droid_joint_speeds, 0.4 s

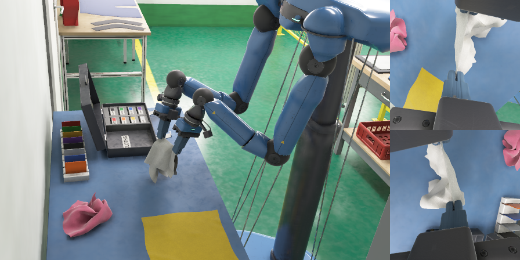R joints -13 8 115 11 -104 -96, 503 -78 186, 26 25 -93, 88 35 34, 2. L joints -32 5 118 -11 -105 -42, 461 27 186, 36 0 -93, -87 -35 -34, 2. Torso joints 745. Base. Camera 792 1426 1102, -23 -83 -50, -97 23 8

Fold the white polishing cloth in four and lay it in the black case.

[-0.04, -0.15, 0.25, -0.18, 0.13, 0.40, 1.00, 0.06, 0.02, 0.05, 0.08, 0.14, -0.49, 1.00, 0.000, 0.000, 0.000, 0.000]
